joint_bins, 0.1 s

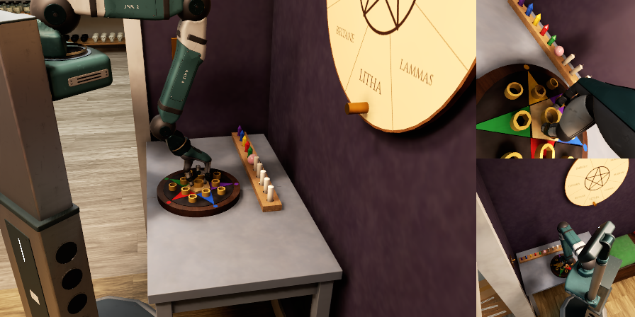R joints 32 83 119 -57 -6, 358 -170 47, -6 -3 -100, 89 -45 -4, 17, tips 16 24 124, 16 68 125, 7 44 63. Torso joints 895. Base. Camera -519 -1061 782, 68 57 -46, 64 -77 1

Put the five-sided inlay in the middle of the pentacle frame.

128 129 127 128 128 4 128 128 128 128 128 128 128 128 128 128 128 128 128
